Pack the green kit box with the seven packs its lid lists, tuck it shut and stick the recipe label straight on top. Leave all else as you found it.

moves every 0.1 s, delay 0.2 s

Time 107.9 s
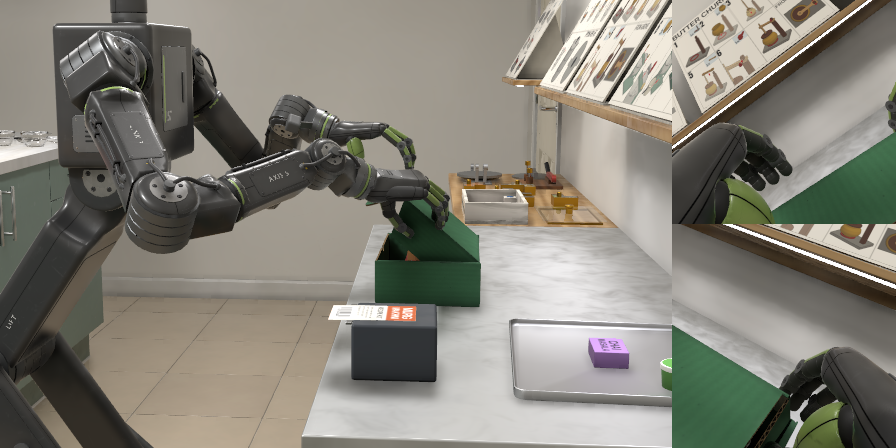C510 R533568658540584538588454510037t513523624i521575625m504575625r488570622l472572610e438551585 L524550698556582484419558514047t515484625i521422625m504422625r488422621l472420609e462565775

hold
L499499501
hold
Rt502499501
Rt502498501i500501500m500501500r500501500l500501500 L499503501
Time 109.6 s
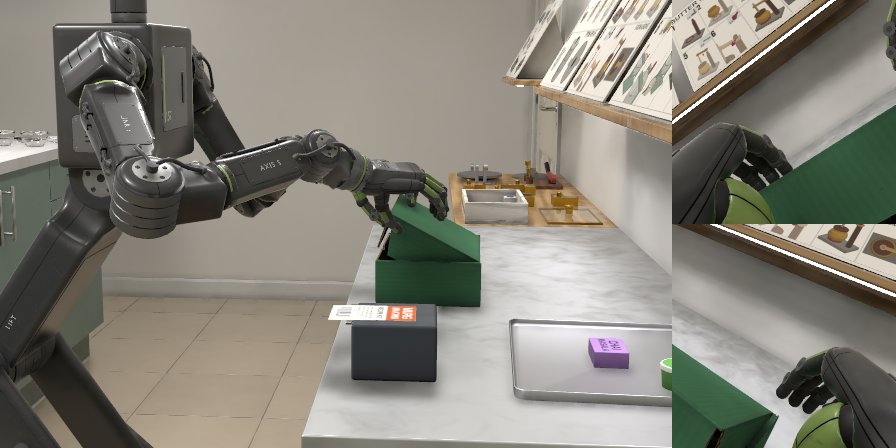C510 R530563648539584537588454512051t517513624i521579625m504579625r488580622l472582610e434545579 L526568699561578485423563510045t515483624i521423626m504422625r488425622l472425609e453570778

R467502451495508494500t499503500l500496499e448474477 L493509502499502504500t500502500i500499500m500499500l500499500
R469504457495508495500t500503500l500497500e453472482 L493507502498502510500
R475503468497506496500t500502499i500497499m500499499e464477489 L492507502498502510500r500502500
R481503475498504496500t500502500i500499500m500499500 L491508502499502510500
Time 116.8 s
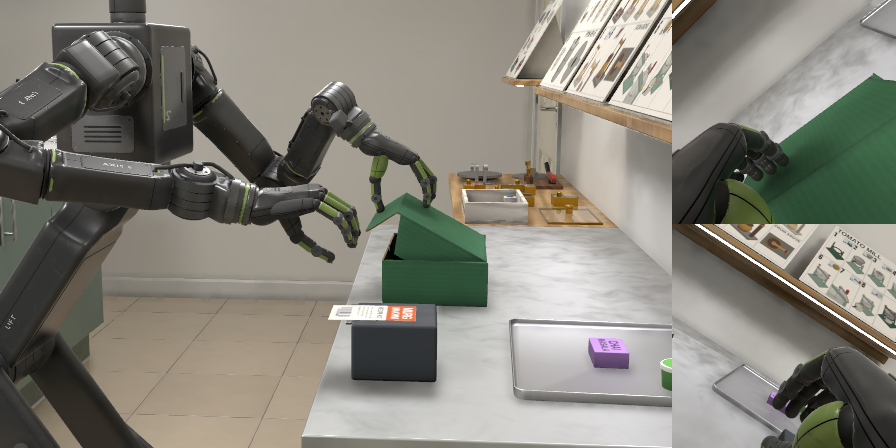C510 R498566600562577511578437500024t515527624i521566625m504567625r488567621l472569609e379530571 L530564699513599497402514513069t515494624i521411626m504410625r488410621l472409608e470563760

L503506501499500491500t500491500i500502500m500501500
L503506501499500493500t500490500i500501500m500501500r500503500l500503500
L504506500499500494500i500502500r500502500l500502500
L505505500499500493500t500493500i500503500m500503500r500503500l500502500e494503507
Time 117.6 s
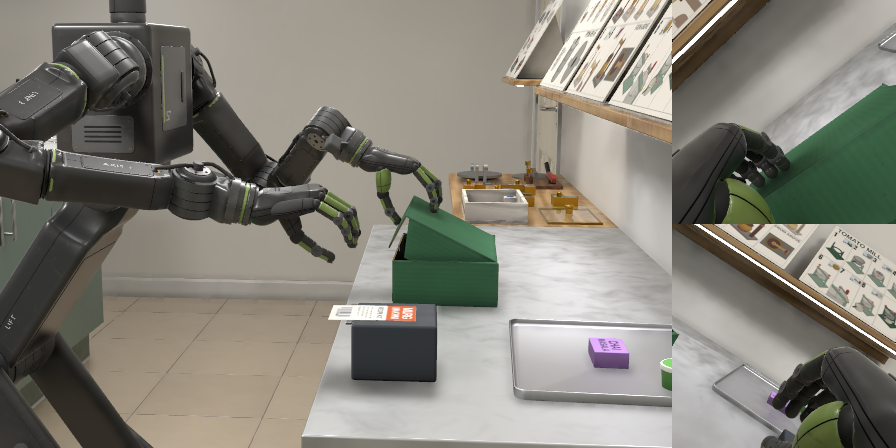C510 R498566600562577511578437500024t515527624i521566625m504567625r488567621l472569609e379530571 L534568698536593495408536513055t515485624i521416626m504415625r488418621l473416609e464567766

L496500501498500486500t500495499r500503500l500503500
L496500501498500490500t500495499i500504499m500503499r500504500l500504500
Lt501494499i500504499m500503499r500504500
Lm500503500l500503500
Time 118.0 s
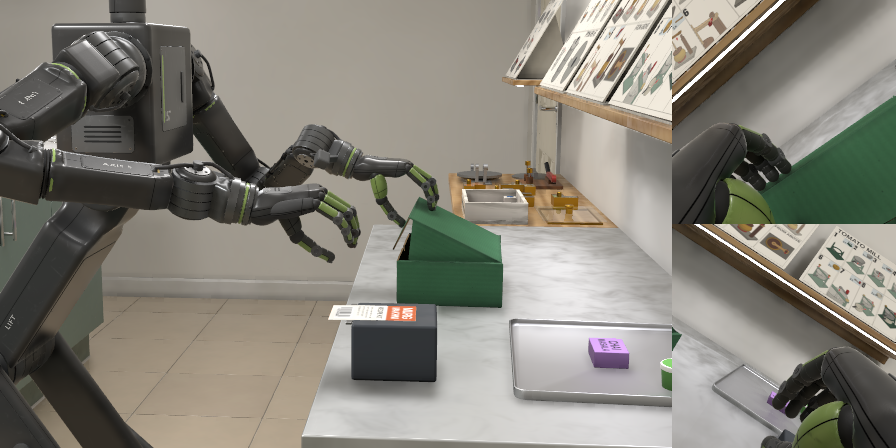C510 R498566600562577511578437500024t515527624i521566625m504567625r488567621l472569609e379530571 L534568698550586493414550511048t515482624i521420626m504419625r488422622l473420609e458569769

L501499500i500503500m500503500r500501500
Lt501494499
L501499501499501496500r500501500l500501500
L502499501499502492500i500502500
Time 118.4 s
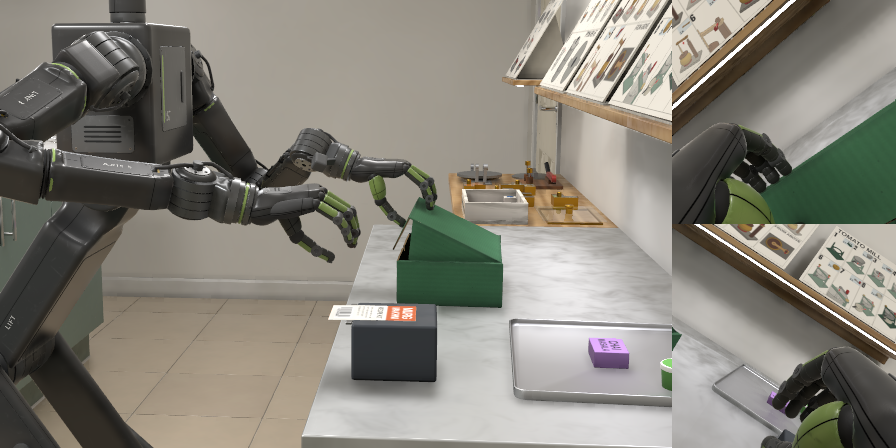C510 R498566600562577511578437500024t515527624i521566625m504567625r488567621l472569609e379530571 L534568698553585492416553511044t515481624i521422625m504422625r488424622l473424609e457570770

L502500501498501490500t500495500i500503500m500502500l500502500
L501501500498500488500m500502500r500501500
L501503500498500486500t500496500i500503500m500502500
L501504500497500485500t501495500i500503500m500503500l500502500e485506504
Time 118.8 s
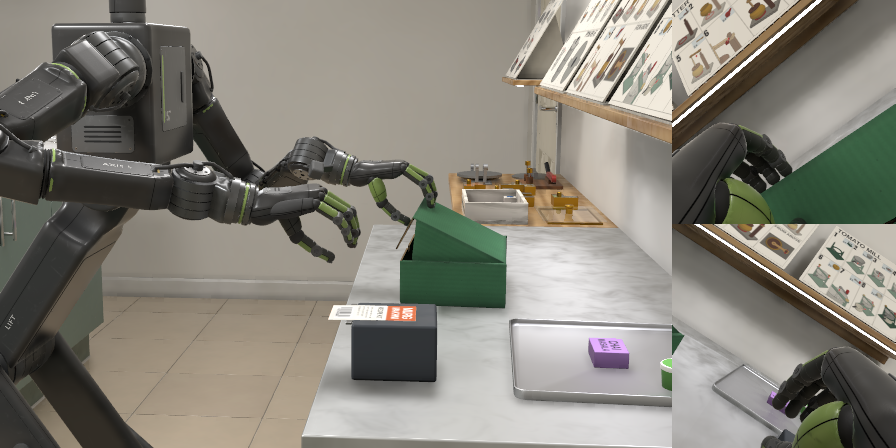C510 R498566600562577511578437500024t515527624i521566625m504567625r488567621l472569609e379530571 L535567698562577489423563511039t515477624i521424625m504423625r488424622l473425609e454571772

L501504501497500484500i500503500r500501500
L502504501498500484500i500503500m500503500l500502500
L501504500499500490500t501494499i500505500m500504500l500502500
L500502500499500496500t501492498i500505499r500501500l499502500
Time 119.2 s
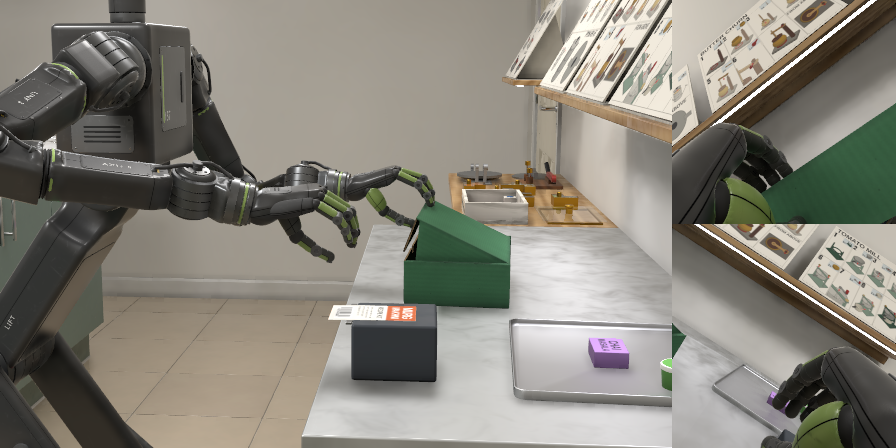C510 R498566600562577511578437500024t515527624i521566625m504567625r488567621l472569609e379530571 L536568698576563487437577509036t515476624i521425625m504425625r488425622l473427609e448574773

Lt501491498i500506499m500504499r500502500l499502500
Lt501490498i500506499m500505499l500502500
Lt501491498i500506499
Lt501491498i500506499m500504499r500502500
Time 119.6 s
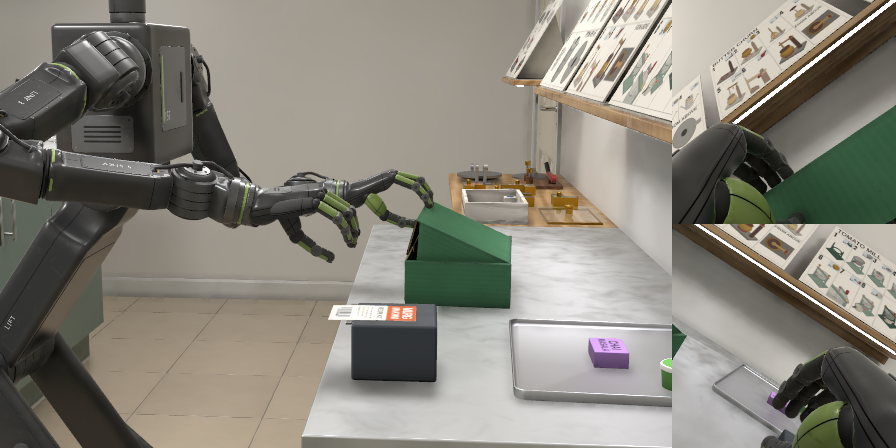C510 R498566600562577511578437500024t515527624i521566625m504567625r488567621l472569609e379530571 L536568698582556487444583508029t515472623i521428625m504427625r488427622l472429609e445575773

Lt501490498i500507499m500505499l500502500
R502499502 Lt501490498i500508499r500502500
R508499505497498501500 Lt501489497m500505499r500502499
R514498507495496502500 Lt501488497i500509498m500506499r500502499l500502500
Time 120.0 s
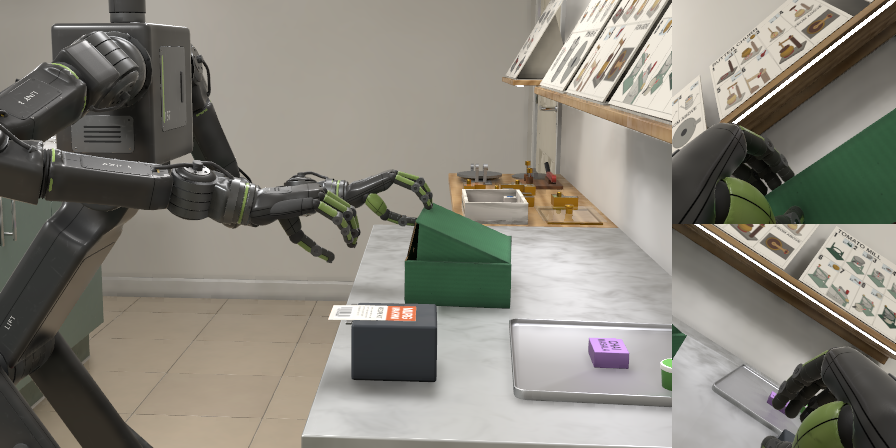C510 R498566600562577511578437500024t515527624i521566625m504567625r488567621l472569609e379530571 L536568698582556487444583508023t516468623i521430625m504429625r488429622l473431609e445575773

R517498508494495502500 Lt501489497r500502500l500503500
R517498509494495502500 Lt500494498i500507498
R517497509494496502500 L502501501t500499500i500505499m500504499r500500501l500502500
R516497509494496502500 Lt500503501i500503500m500503500
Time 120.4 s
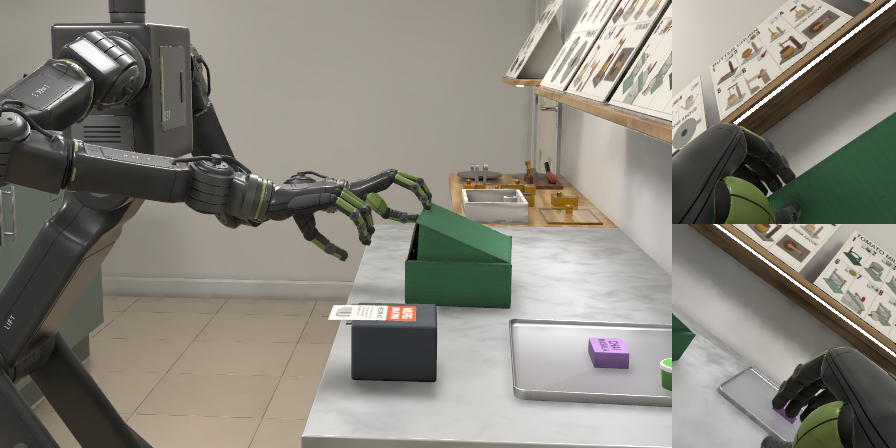C510 R504566602560580510579439509024t515527624i521566625m504567625r488567621l472569609e387526567 L536568698582556486444583508015t516462622i521433625m504432625r488431621l473434609e445575773

R516497508494496502500 Lt500504502i500502500m500502500
R517498508494496502500 Lt500505502i500501500m500501500r500501500
R517498508494495502500 Lt499506502
R517497509494495502500 Lt499506501i500500499
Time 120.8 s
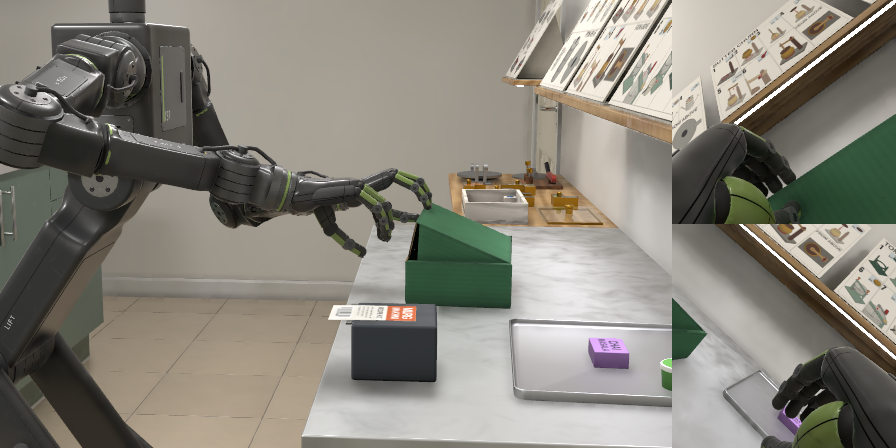C510 R511565605557582506580443519024t515527624i521566625m504567625r488567621l472569609e398520563 L536568697582556486445583508015t516463622i521433625m504432626r488431622l473435609e445575773

R518497509494495502500e517511502
R518497510494495502500 Lt500504501
R517497509494495502500 Li500500501m500501500
R523496512491494502500e527514507
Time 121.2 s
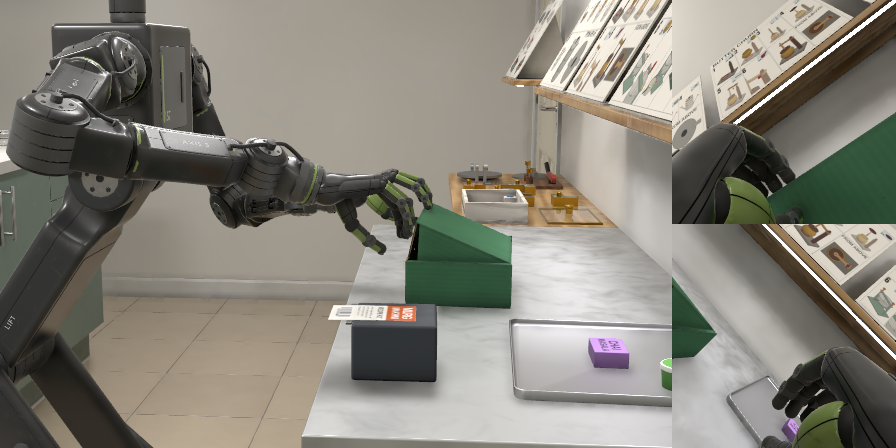C510 R518565609553584503580448530024t515527624i521566625m504567625r488567621l472569609e407522564 L536568697582556486445583508021t515468623i521432625m504432626r488432622l473435609e445575773

R535496518487491503500e540523513
R543497525484488505500e554520519 Lt500501500
R548498532482486506500
R550499537481485506500
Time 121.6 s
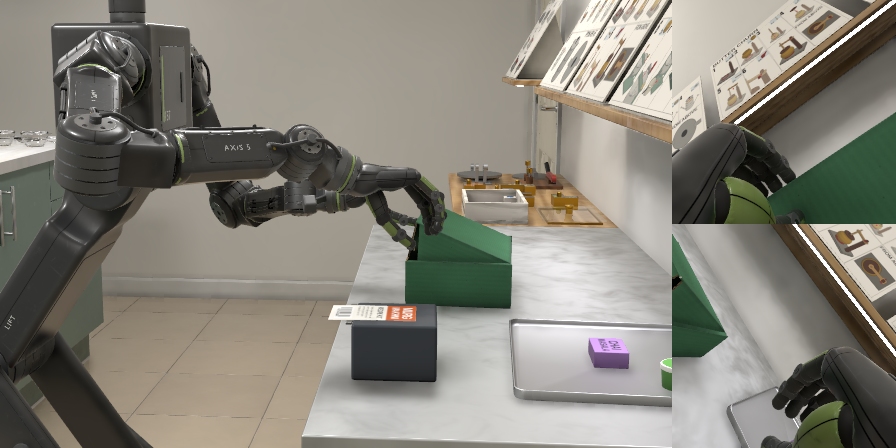C510 R531564614549587495578458546024t515527624i521566625m504567625r488567621l472569609e420529567 L536568697582556487445583508023t515470624i521432626m504432626r488432622l473435609e445575773

R548502541482485505500 Lt500501500
R545504544483486505500
R541508546484488504500
R539509548484488504500
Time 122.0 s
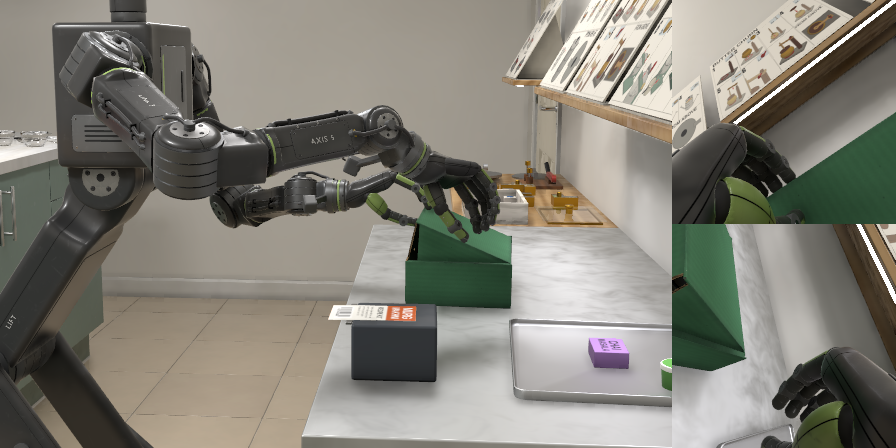C510 R550565628544588484570478568024t515527624i521566625m504567625r488567621l472569609e448532580 L536568697582556486444583508023t515470624i521432626m504432626r488432622l473435609e445575773

R538511549485488504500
R537510548486489504500
R531510540487491503500
R526508534489492502500
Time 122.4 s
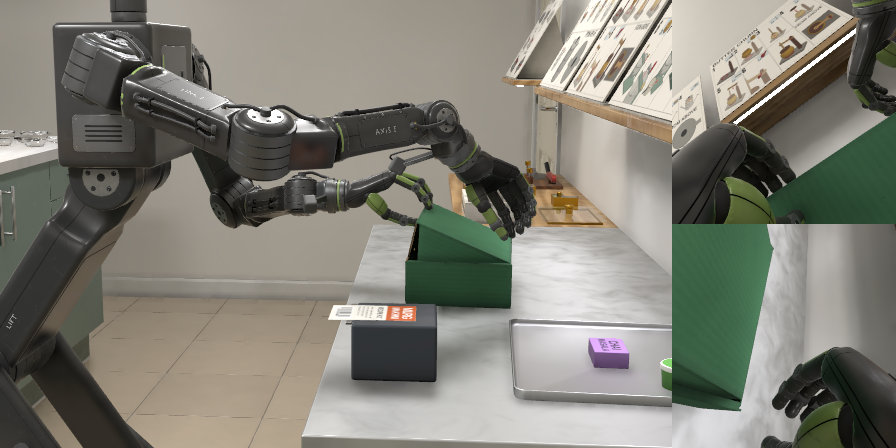C510 R570570650541586470554504584024t515527624i521566625m504567625r488567621l472569609e471529603 L536568697582556486444583507024t515470624i521432626m504432626r488432622l473435609e445575773

R520511530492494502500
R511516529494496501500
R503520525496497500500
R497521519e500502524
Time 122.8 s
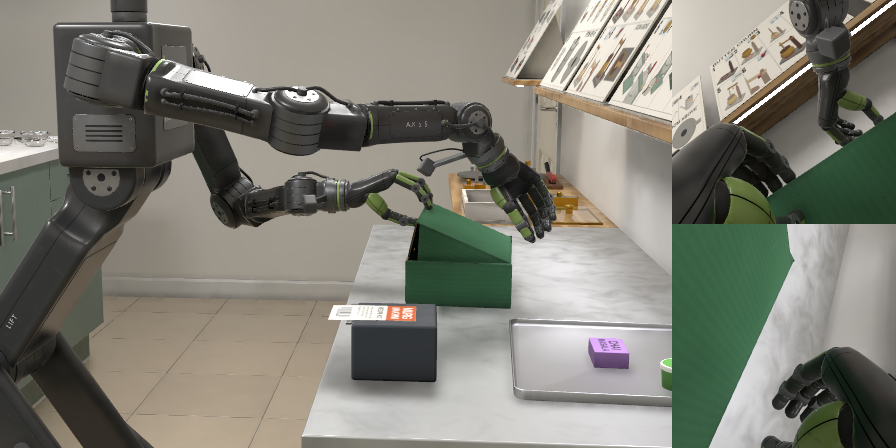C510 R580574665540583462544519588024t515527624i521566625m504567625r488567621l472569609e482523631 L536568698582556486444583507024t515470624i521432626m504432626r488432622l473435609e445575773

R493519514e500503509
R494513510e499504505
R495509507e499503504
hold
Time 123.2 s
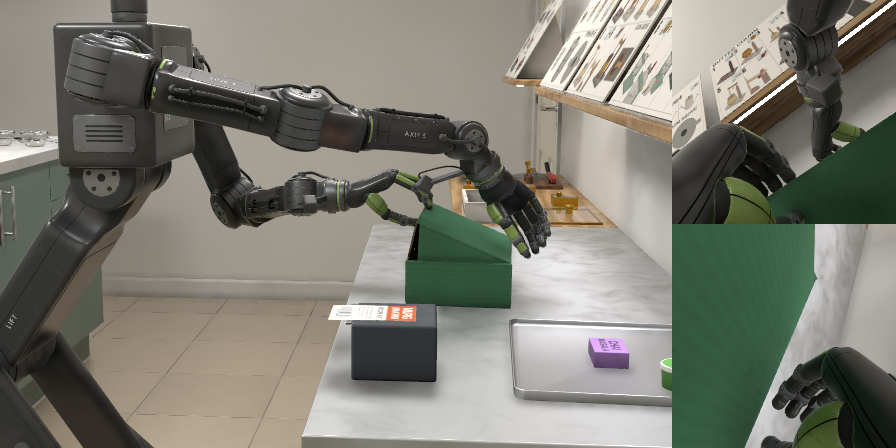C510 R580582673541582460542521588024t515527624i521566625m504567625r488567621l472569609e483523643 L536568698582556486444583507024t515470624i521431626m504432626r488432622l473435609e445575773

hold
hold
hold
hold
R498499499
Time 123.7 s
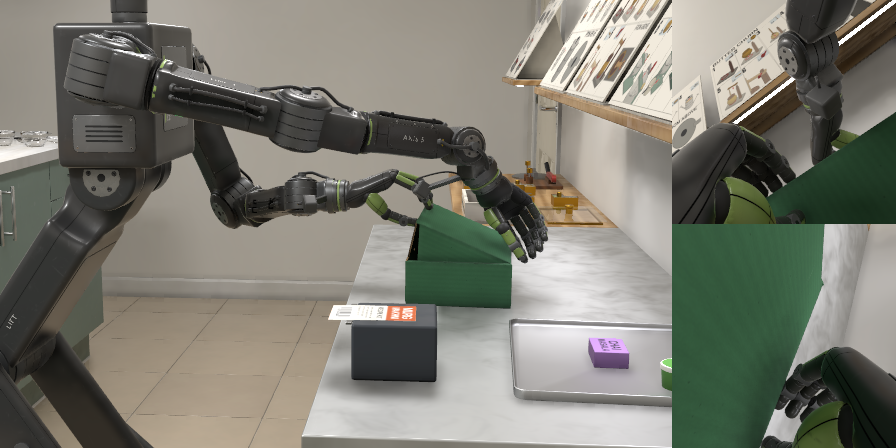C510 R579584674541582460542521588024t515527624i521566625m504567625r488567621l472569609e483523644 L536568698582556486444583507024t515470624i521431626m504432626r488432622l473435609e445575773

hold
R498499499
hold
hold
R496499500
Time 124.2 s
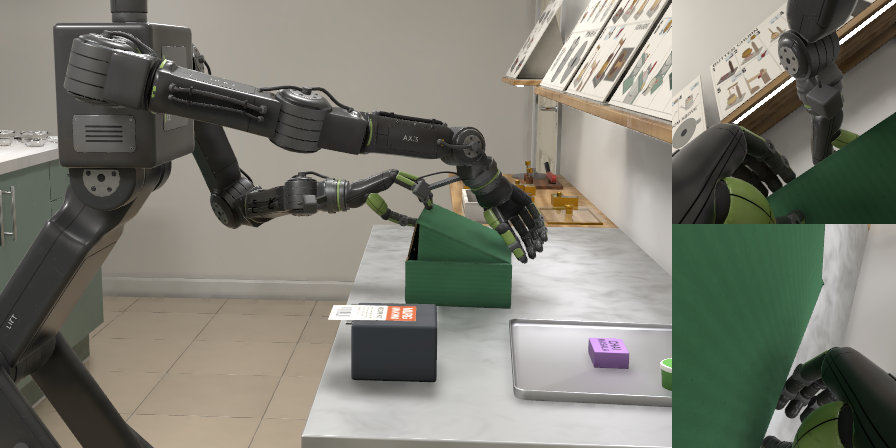C510 R579584674541582460542521588024t515527624i521566625m504567625r488567621l472569609e483523643 L536568698582556486444583507024t515470624i521431626m504432626r488432622l473435609e445575773

R493499501 L500500501
R492500500
R492500500 L500499500
R491500501
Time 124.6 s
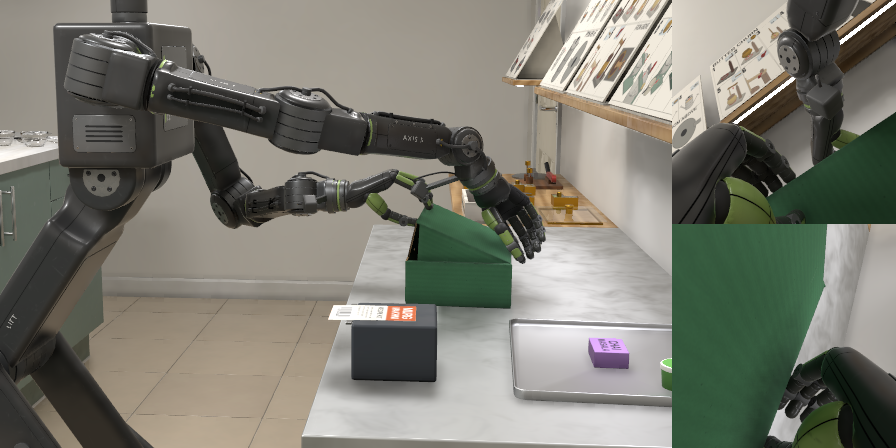C510 R578584674541582460542521588024t515527624i521566625m504567625r488567621l472569609e483524641 L536568698582556486444583507024t515471624i521431626m504432626r488432622l473435609e445575773

R491500502
Rt501499500i501498500
Lt501501500l500495500
hold
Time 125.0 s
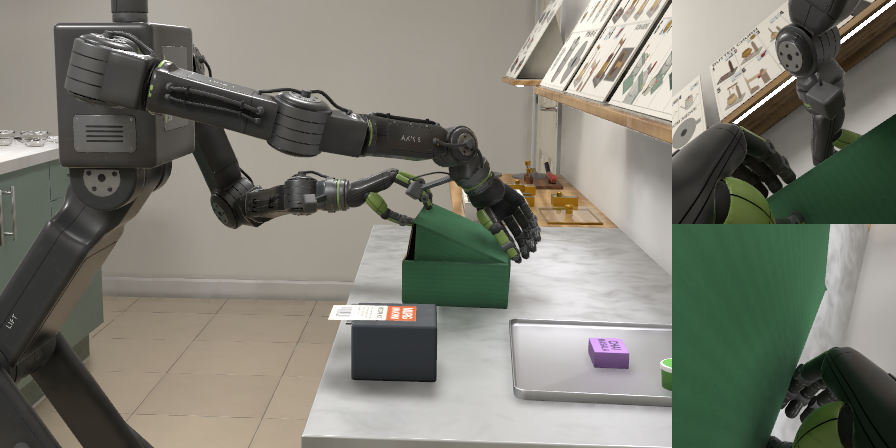C510 R576584674542582460543521588025t514528624i520567625m504567625r488567621l472569609e482524636 L536568698581556486444583508025t514472624i521432626m504433626r488432622l473435609e445575773

Rt502500500
Ri502498500
L500502500500500498500
L499504501499500497500
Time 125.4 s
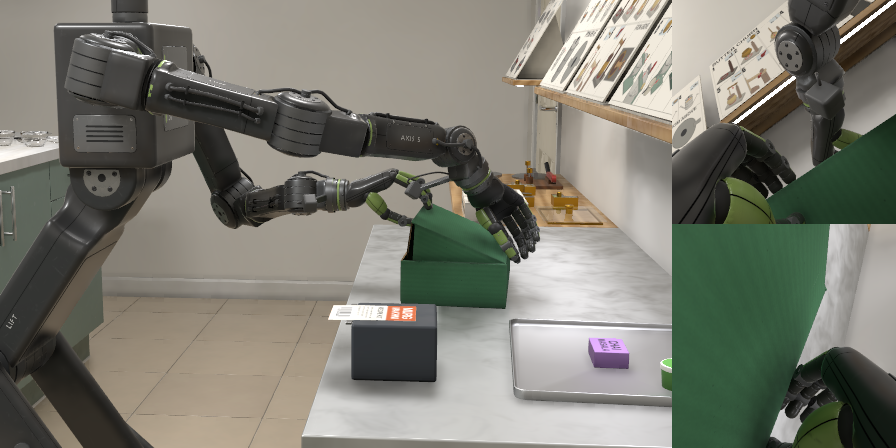C510 R576584674541582460543521588025t514527624i520567625m504567625r488567621l472569609e482524636 L536568698581556486444583508025t514473624i521432626m504433626r488432622l473430609e445575773

L499506501499500496500t501501501i500501500
L499507500499500495500
L499505500500500496500
hold
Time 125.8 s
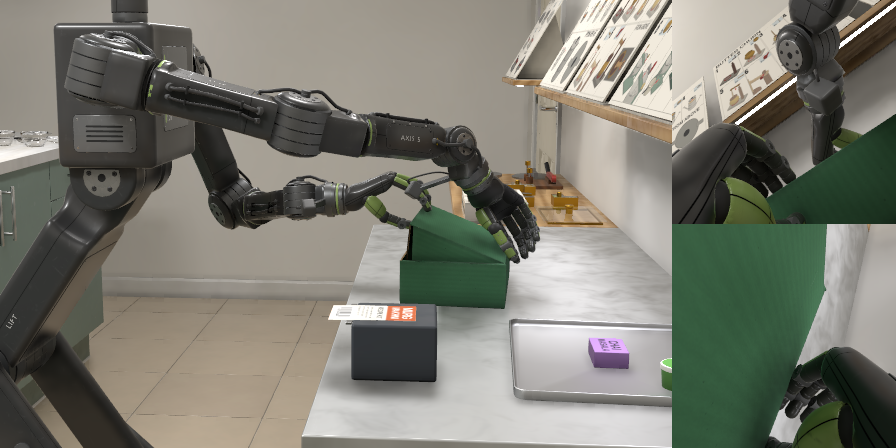C510 R576584674541582460543521588025t515527624i521566626m504567625r488567621l472569609e482524636 L536569698583554486446584507025t515473624i521432626m504433626r488432622l473430609e444575773

Ri501499499 Lt501501500
R498499500500500500500t501501500 L499499500500500500500
hold
R498499500
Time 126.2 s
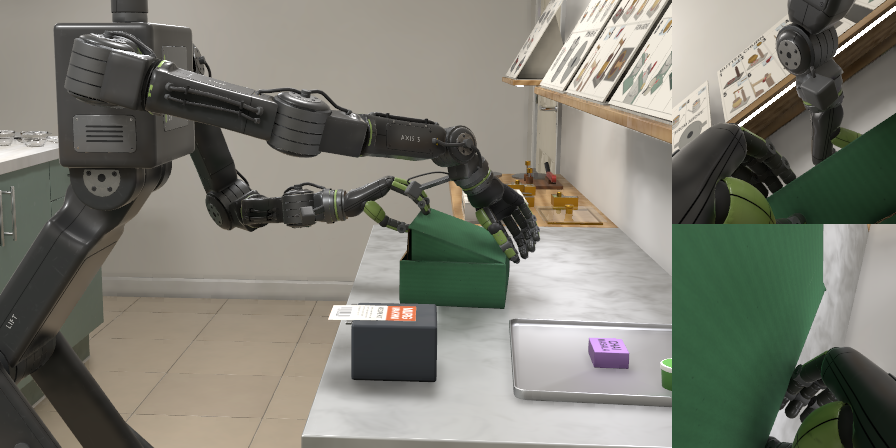C510 R576584674541582460543521588025t515527624i521566625m504567625r488567621l472569609e482524636 L536571698585551486449586507026t515473625i521433626m504433626r488432622l473430609e442576773

hold
Rt500501500
R498497500t499500500i500500501 L500500499500500501500t501507500i500494499m500494499r500494500l500494500
R499492498500498500500 L499503499500502504500t501508500i500494500m500494500
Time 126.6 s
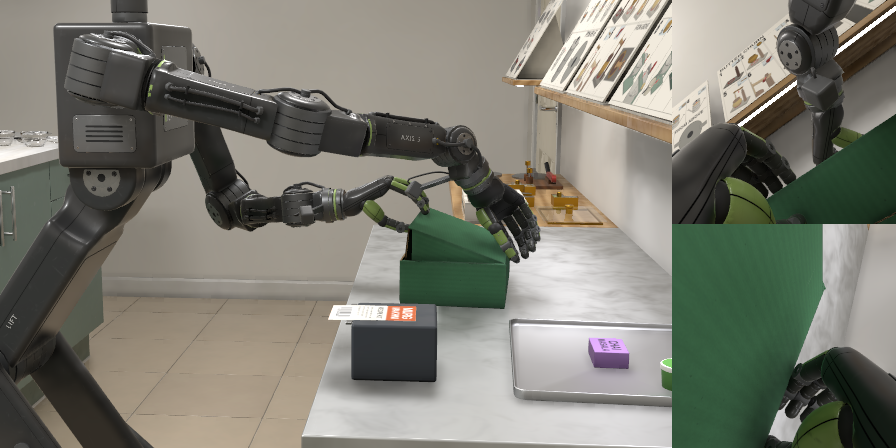C510 R576584674541582460544521587024t516528624i522566625m504567625r488567621l472569609e482524636 L535570698585551486449586507026t515474624i521433626m504433626r488432622l473430609e442576773

R501485494501498500500 L498504500500503508500t501508500
R503477486504500500500 L498502501501503513500t500503500
R501473480508502499500i499500500 L498501502501504517500t499503500i500495500m501495500r500496500l499495500
R490478475516505498500 L498501502501505518500
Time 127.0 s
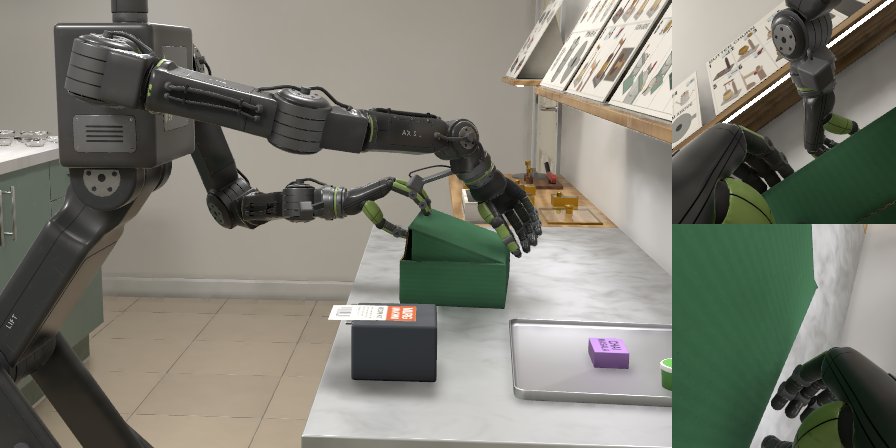C510 R576580672542582462542520588024t515528624i522566626m504567625r488567621l472569609e483523634 L535572698579559483442581508040t516482624i521426626m504426626r488426622l473424609e443575774

R479483474523506498500 L498502501500505518500i499496499m501496499e521486512
R473487473526507498500 L497506501499504518500i499498499l500499500
R472488475527508497500 L496510501499504517500
R472489476527508497500e465517451 L496513501499503511500i500501500m499501500r499500500
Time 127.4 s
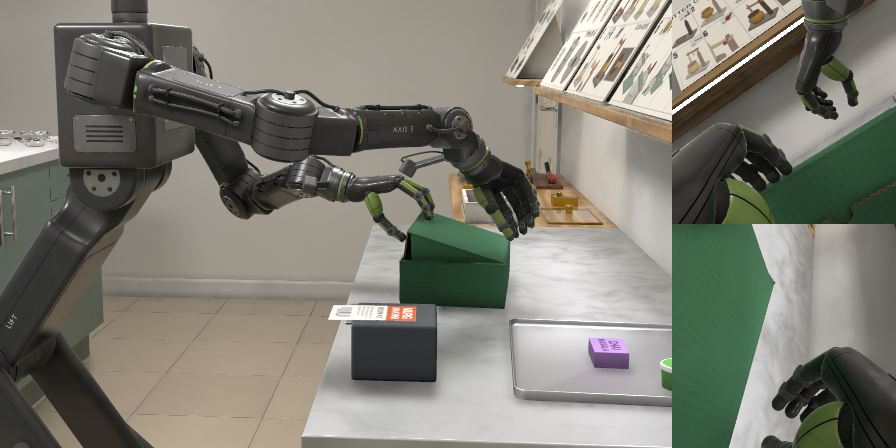C510 R571571663542589481549495587024t515528624i521566626m504567625r488567621l472569609e478524615 L534574699560577479424563514048t515484624i521421625m505421625r488422622l472420609e450571779

R472489475527507498500 L496515501499501505500
R471489475527507498500 L496516501m499503500
R470490473526508497500 L497515501
R467491470526509497500 L497512501m500504500
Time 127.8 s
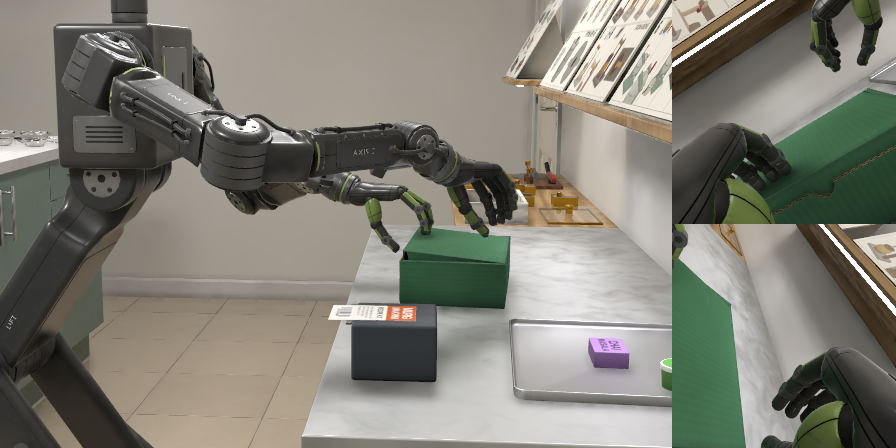C510 R560566653546588512557461572024t515528624i521566626m504567625r488567621l472569609e463531592 L532580699548584476416552516048t515484624i521422625m504419625r487422622l472420609e452569781

R465493469524510497500 L497506501m500505500
R468495472520509497500 L497500501
R472497475515508498500 L497495502m500507500
R474498477513508498500 L498491502t500498500i500502500m501506499r501503500l500501500
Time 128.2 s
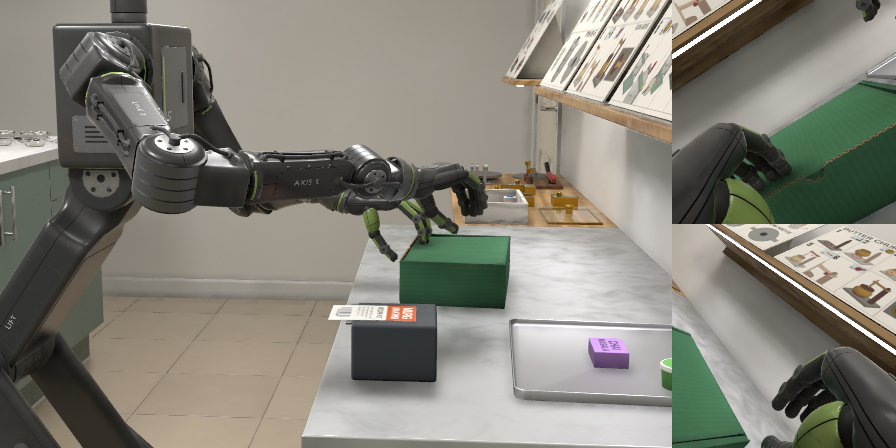C510 R546562641554577535562436545024t515528624i521566626m504567625r488567621l472569609e442536578 L531584699549584476417553516049t515484624i521422625m504418626r487422622l472420609e449570781

R472498475511508498500 L500485503500501500500t500489500i500512500m500513499r501511500l500511500
R469500472508508498500 L502481504500502501500t501493499i500503500m500501499r500506500l500506500e512490507
R468501471506509498500 L504478505500502501500t500499500m500501500r500502500l500501500e514487508
R467503469503510499500 L513482506500504502500t500497500i500504500m500503500r500503500l500504500
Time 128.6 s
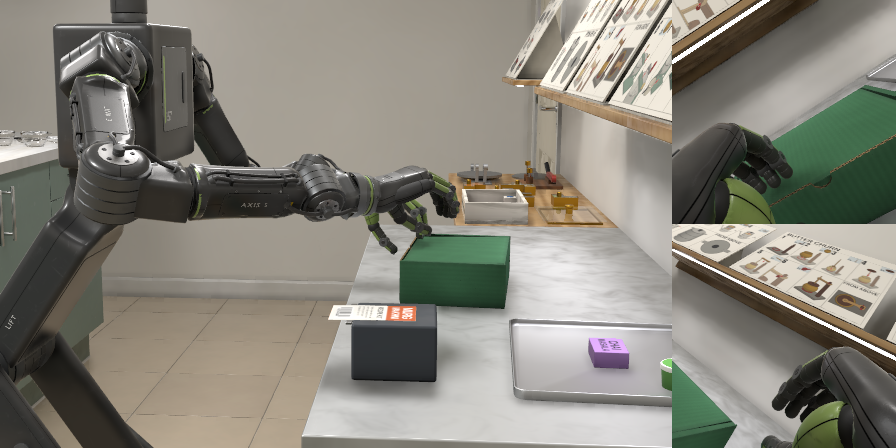C510 R534561630561568541564428525024t515528624i521566626m504567625r488567621l472569609e424539572 L531579700548584476416552517035t515479625i521428625m504429625r488428622l472426610e450569782

R466504466500510500500 L524486506499507504500t500498500i500504500m500504500r500504500
R464506464498511501500 L534489507499510506500t500496500m500504500l500504500
R463506463496511501500e452491500 L542488508499512508500t500495499i500502500l500502500
R463506463496511500500e450502511 L548487510499513509500t501483495i500508498m500504499
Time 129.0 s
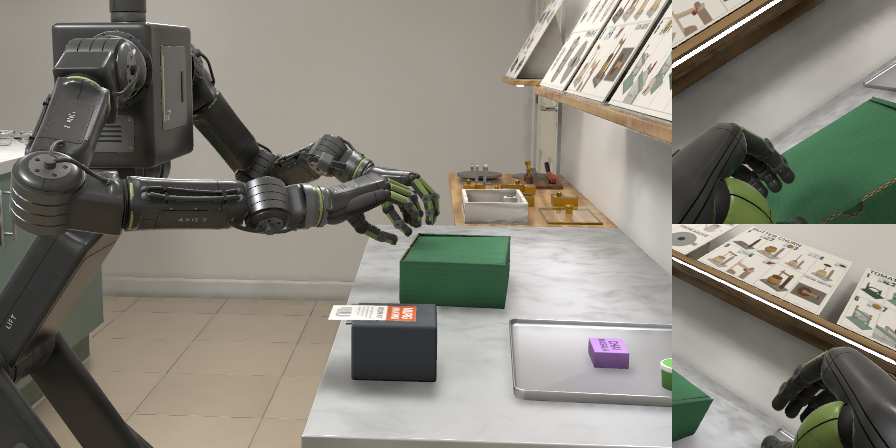C510 R519563615567566534566426512024t515528624i521566626m504567625r488567621l472569609e403542571 L538573701541587472416548523029t515476624i521431625m504432625r488432622l472430610e458562786

R460508460496512500500 L547487510498513508500t500498500i500501500m501500500
R458508456495513501500e445514529 L543488510498512507500t501490498i500505499m500503500
R455508453495514501500e448516537 L532490508499509505500t500506502i500498501m500499501
R455508454495514501500 L519493505499505502500t500495499i500504500m500503500
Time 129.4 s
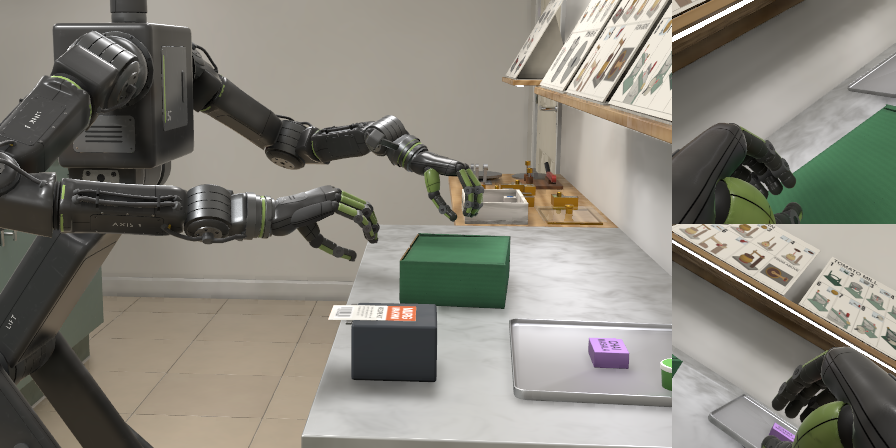C510 R505565600571567520568427506024t515528624i521566626m504567625r488567621l472569609e381542576 L555569704526590465416539538015t516465622i521436624m504434624r487433622l472431610e473546788

R459508458495513501500 L508497502t499508502i500497501m500499500
R465507464496511500500 L502499501500501500500
R474506474498508500500 L500499501
R484503485499505501500
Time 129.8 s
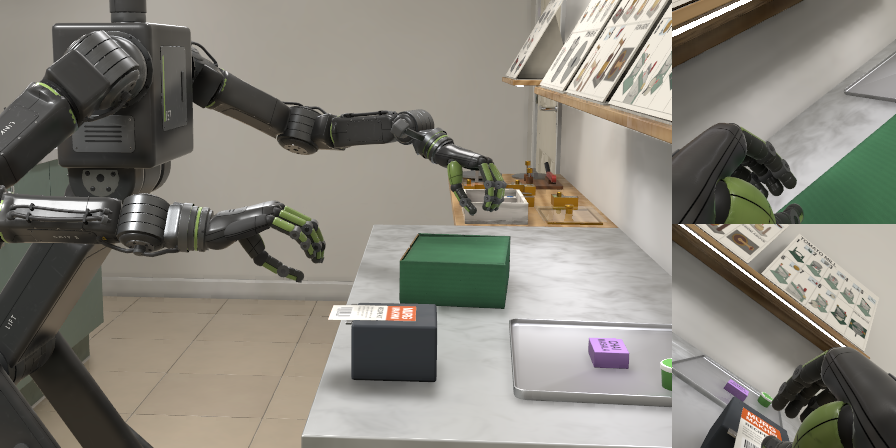C510 R485569578572569498569428497024t515528624i521566626m504567625r488567621l472569609e362549593 L565566705518591462418535545017t515468623i521436625m504435625r487433622l472431610e480538786

R493501493
R497501498499501500500
R499500500
hold
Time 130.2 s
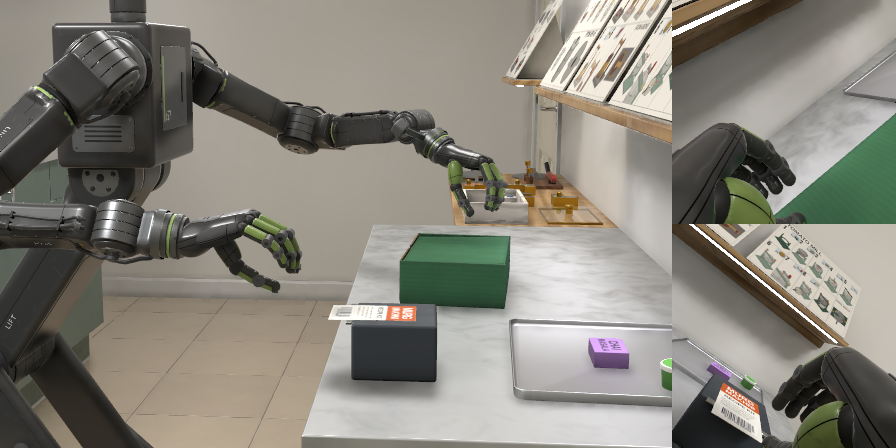C510 R479570572571570493569428494024t515528624i521566626m504567625r488567621l472569609e358553601 L565566705518591462418535545024t515473624i521434625m504433625r487433622l472431610e480538786

hold
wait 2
R500499502
hold
hold
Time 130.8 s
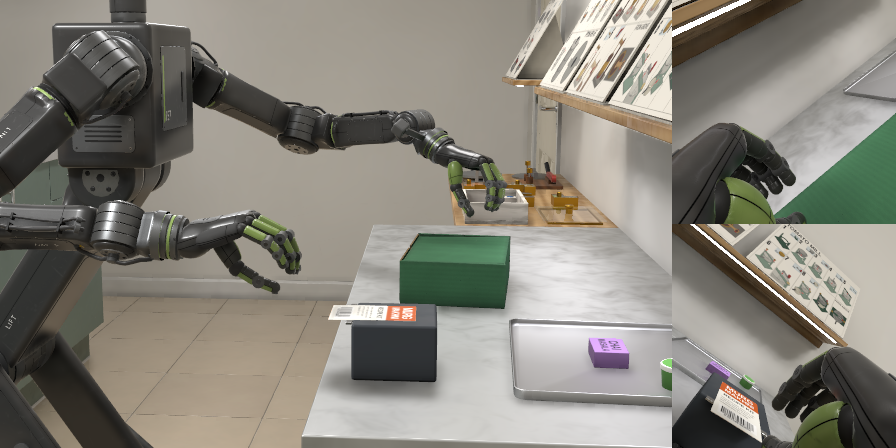C510 R479570572572569492569428494024t515528624i521566626m504567625r488567621l472569609e358553601 L565566705518591462418535545024t515473624i521434625m504433625r487433622l472431610e480538786

R502504502500500497500t500502500i500498500m500498500r500498500l500498500
R506510502499500492500t500504499i500496499m500499500
R511518503499500487500t500501500i500499500
R515524505498500484500m500499500
